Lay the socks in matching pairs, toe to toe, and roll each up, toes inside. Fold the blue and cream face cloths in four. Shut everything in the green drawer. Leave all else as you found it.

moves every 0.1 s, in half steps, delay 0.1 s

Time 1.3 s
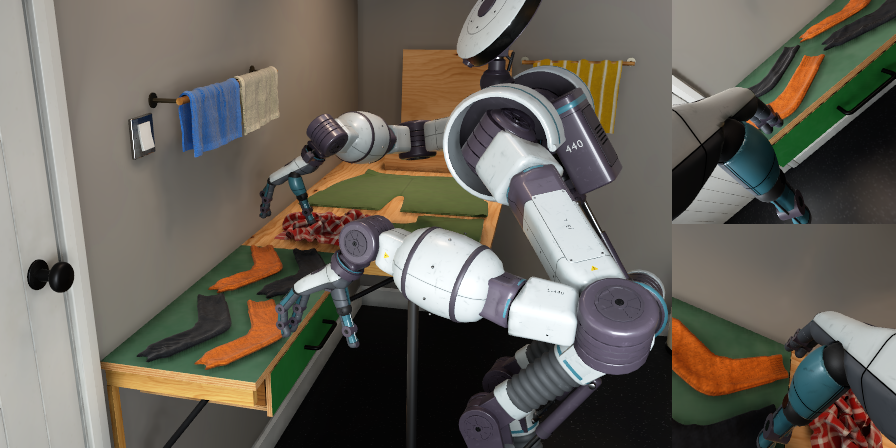C518 R461646722500600500411500545119t521486652i530630654m506630655e555613800 L488666585501600500589500455119t521513652i530370654m506370654e604627509

hold
E495490
E481466
E462433
E443401
E430378
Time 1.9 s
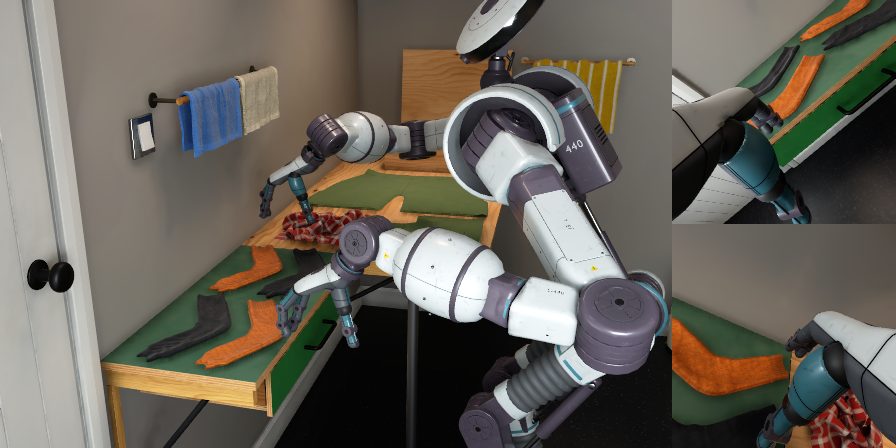C518 R461646722500600500411500545119t521486652i530630654m506630655e555613800 L488666585501600500589500455119t521513652i530370654m506370654e604627509

E426370
E431378
E444401
E464437
hold
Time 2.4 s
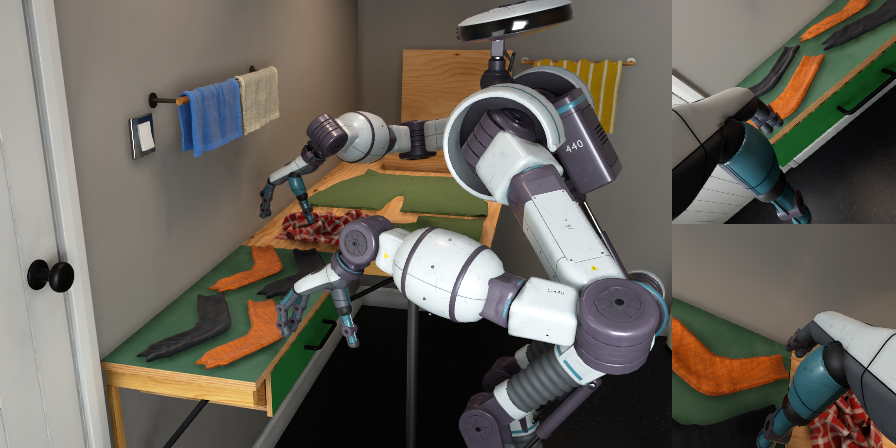C518 R461646722500600500411500545119t521486652i530630654m506630655e555613800 L488666585501600500589500455119t521513652i530370654m506370654e604627509

hold
hold
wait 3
E499500
E486506
E460519
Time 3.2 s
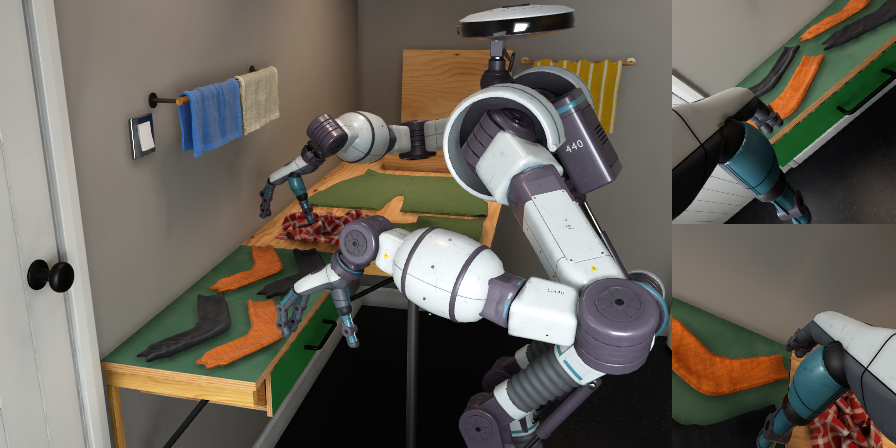C518 R461646722500600500411500545119t521486652i530630654m506630655e555613800 L488666585501600500589500455119t521513652i530370654m506370654e604627509

E426537
E395553
E375563
E370565
E382559
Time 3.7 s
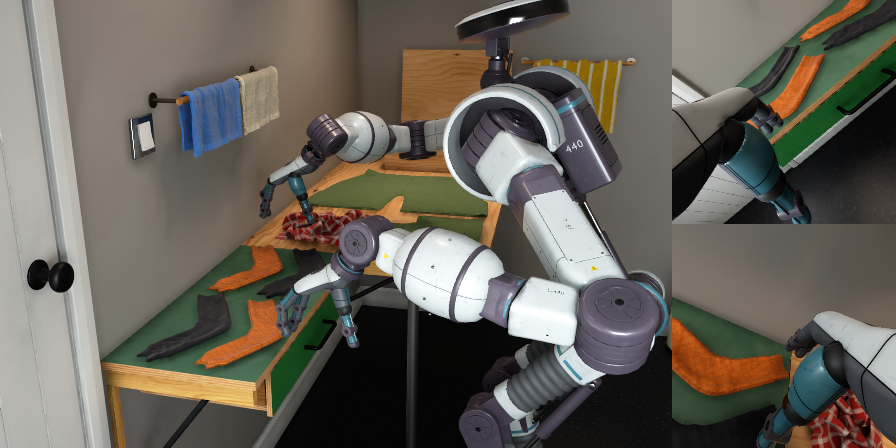C518 R461646722500600500411500545119t521486652i530630654m506630655e555613800 L488666585501600500589500455119t521513652i530370654m506370654e604627509

E408546
E444528
hold
hold
hold
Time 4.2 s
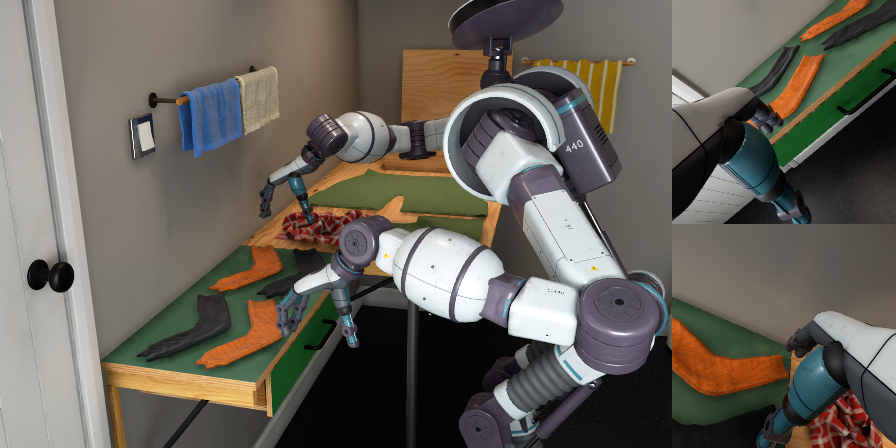C518 R461646722500600500411500545119t521486652i530630654m506630655e555613800 L488666585501600500589500455119t521513652i530370654m506370654e604627509

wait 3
E498501
E482511
E453530
E419551
E393567
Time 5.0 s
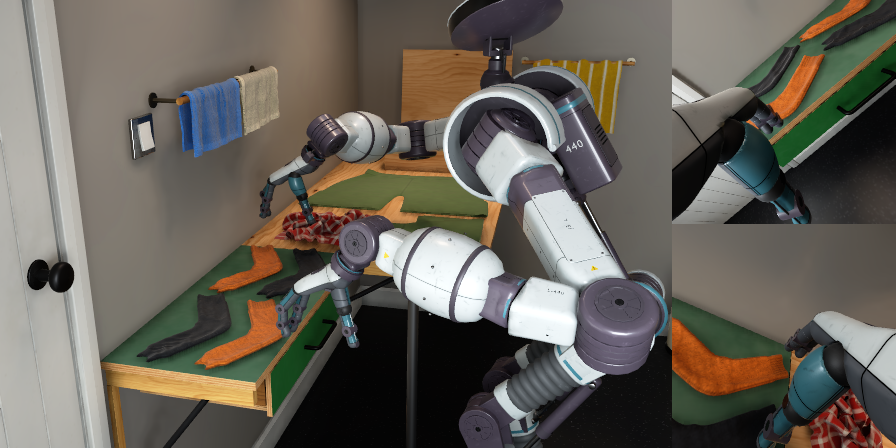C518 R461646722500600500411500545119t521486652i530630654m506630655e555613800 L488666585501600500589500455119t521513652i530370654m506370654e604627509

E384572
E393567
E419550
hold
hold
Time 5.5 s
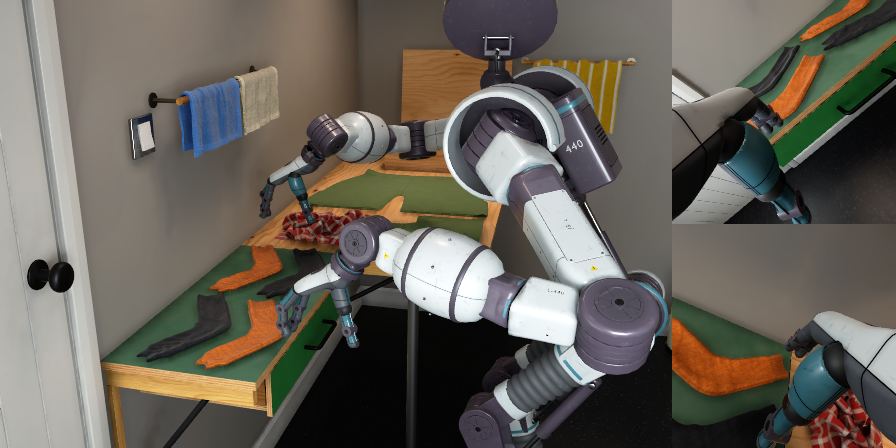C518 R461646722500600500411500545119t521486652i530630654m506630655e555613800 L488666585501600500589500455119t521513652i530370654m506370654e604627509

hold
hold
hold
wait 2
E502500
E513499
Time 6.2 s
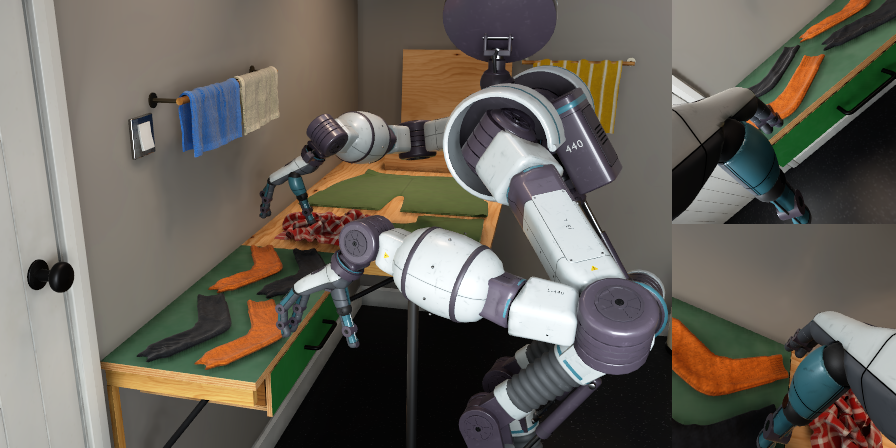C518 R461646722500600500411500545119t521486652i530630654m506630655e555613800 L488666585501600500589500455119t521513652i530370654m506370654e604627509

E532497
E555493
E579490
E602487
E623485
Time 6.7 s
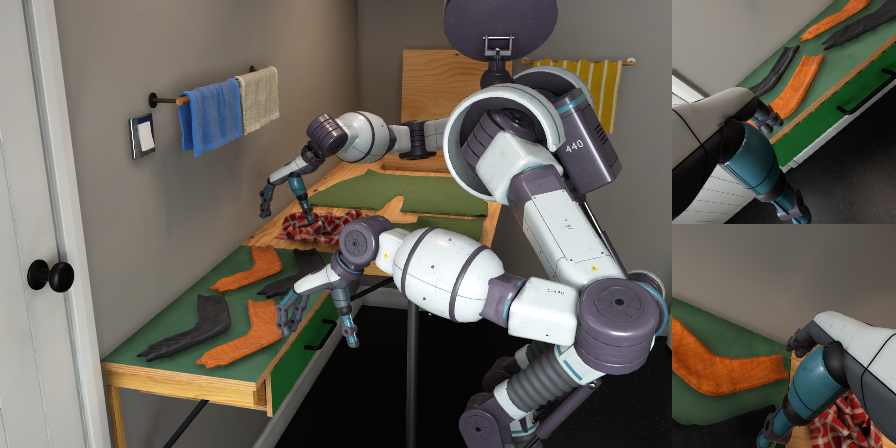C518 R461646722500600500411500545119t521486652i530630654m506630655e555613800 L488666585501600500589500455119t521513652i530370654m506370654e604627509

E641483
E656481
E668479
E677478
E682477
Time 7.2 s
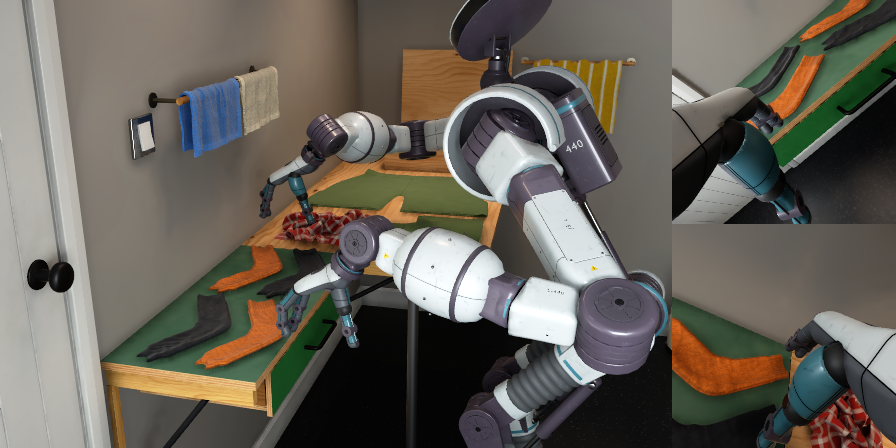C518 R461646722500600500411500545119t521486652i530630654m506630655e555613800 L488666585501600500589500455119t521513652i530370654m506370654e604627509

E682477
E679477
E672478
E662480
E649482
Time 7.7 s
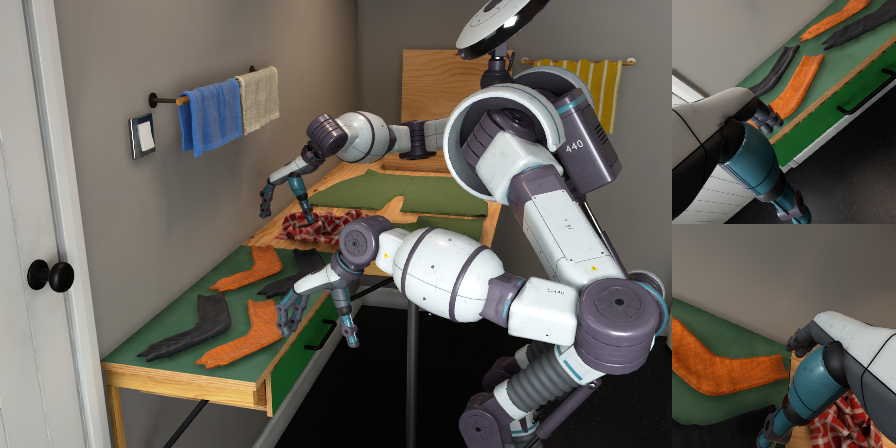C518 R461646722500600500411500545119t521486652i530630654m506630655e555613800 L488666585501600500589500455119t521513652i530370654m506370654e604627509

E632484
E612486
E590489
E566492
E540495
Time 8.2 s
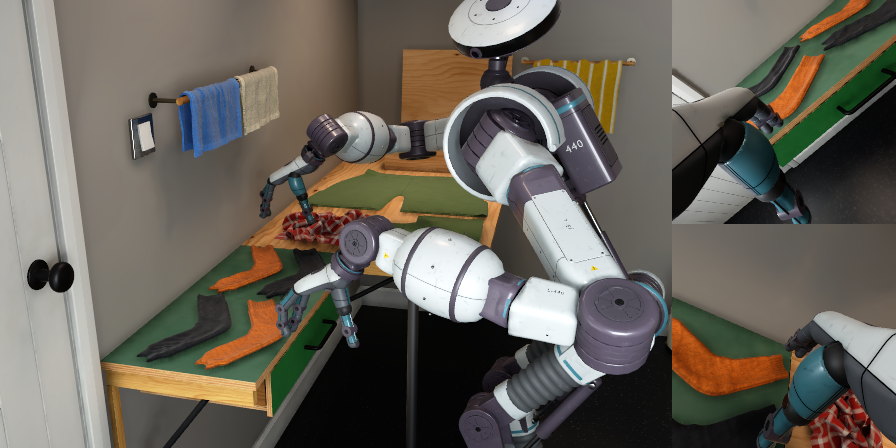C518 R461646722500600500411500545119t521486652i530630654m506630655e555613800 L488666585501600500589500455119t521513652i530370654m506370654e604627509

hold
hold
hold
hold
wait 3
B499502501
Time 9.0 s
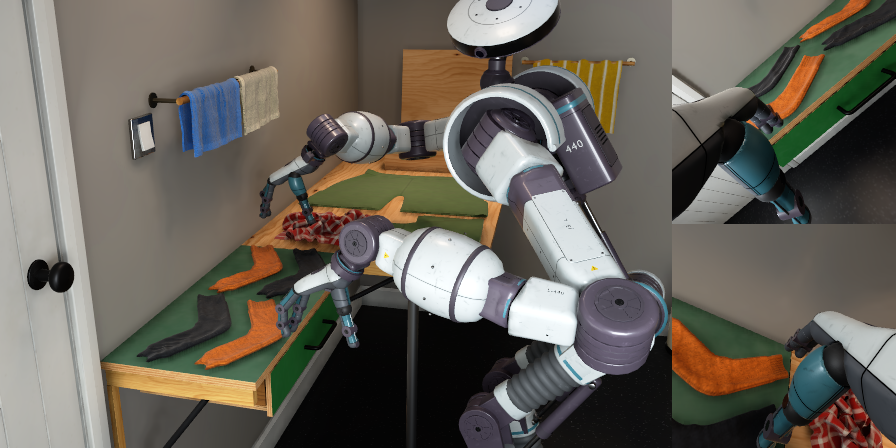C518 R461646722500600500411500545119t521486652i530630654m506630655e555613800 L488666585501600500589500455119t521513652i530370654m506370654e604627509

B496507504
B493513508
B490518512
B487523516
B485528518
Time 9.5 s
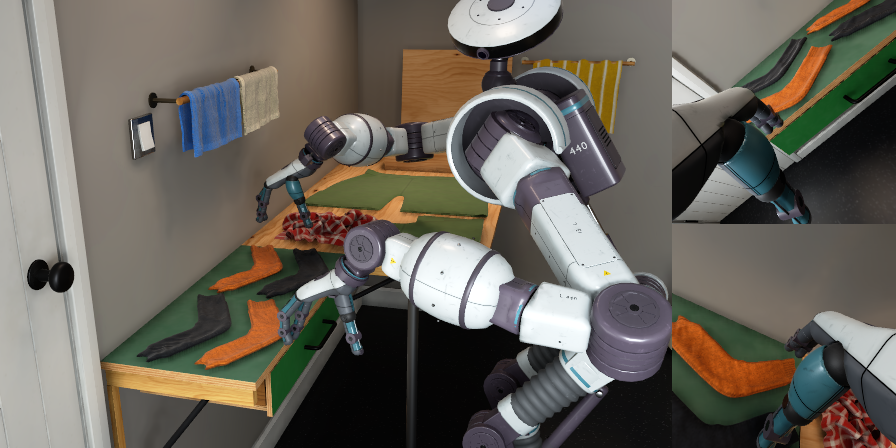C518 R459646710500600499410500543119t521486652i530630654m506630655e552613793 L490666574501600500590499457119t521513652i530370654m506370654e607627503

B483531520
B481533522
B480534523
B480535523
B481534522
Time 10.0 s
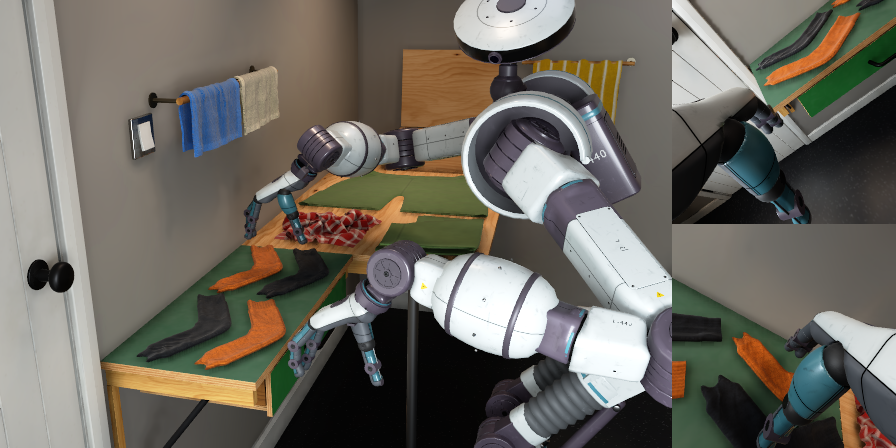C518 R457646677500600500406500535119t521486652i530630654m506630655e542613767 L498666543501600501594500465119t521513652i530370654m506370654e620627483

B482532521
B484529519
B486525517
B488521514
B491516511
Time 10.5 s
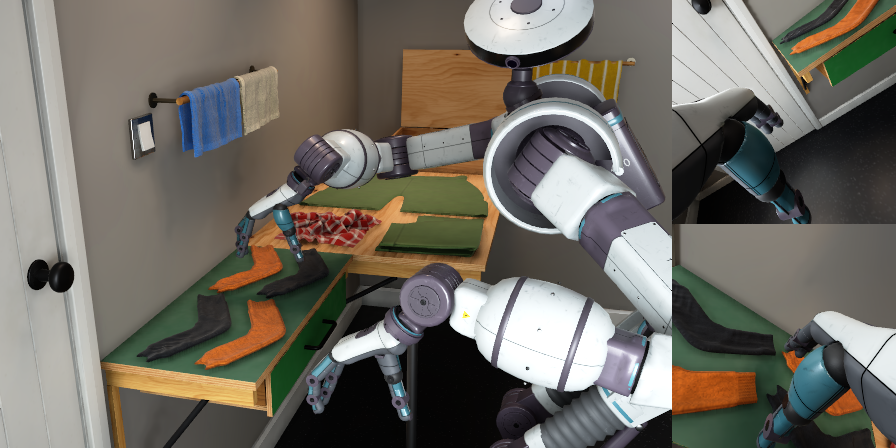C518 R457646644500600500404500528119t521486652i530630654m506630655e534613738 L509667514501600501596500472119t521513652i530370654m506370654e637627461

B494510507
hold
hold
hold
hold
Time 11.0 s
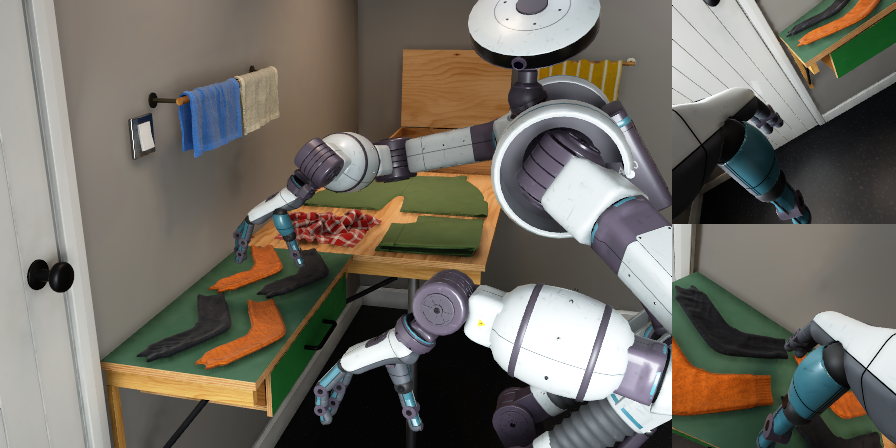C518 R457646640500600500404500527119t521486652i530630654m506630655e533613734 L510666511501600501596500473119t521513652i530370654m506370654e639627459

hold
hold
hold
hold
hold
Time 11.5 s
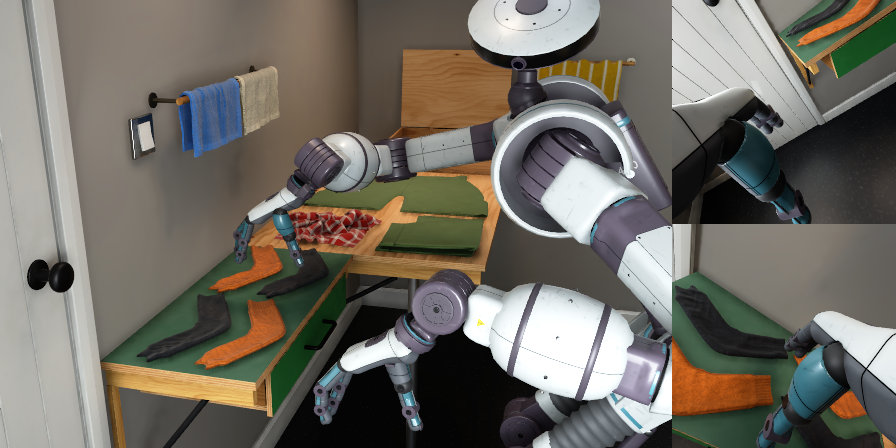C518 R457646639500600500404500527119t521486652i530630654m506630655e533613734 L510666510501600501596500473119t521513652i530370654m506370654e639627459

E488501
E464502
E432504
E401506
E374508
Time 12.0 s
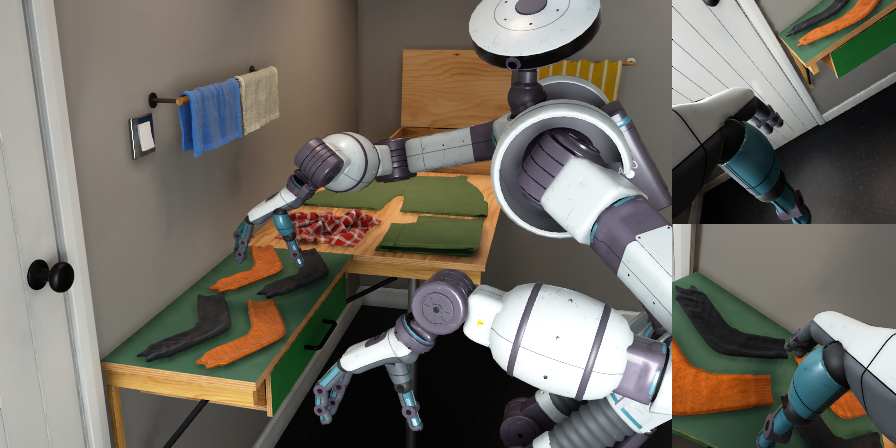C518 R457646639500600500404500527119t521486652i530630654m506630655e533613734 L510666510501600501596500473119t521513652i530370654m506370654e639627459

E356509
E346510
E346510
E356509
E376508
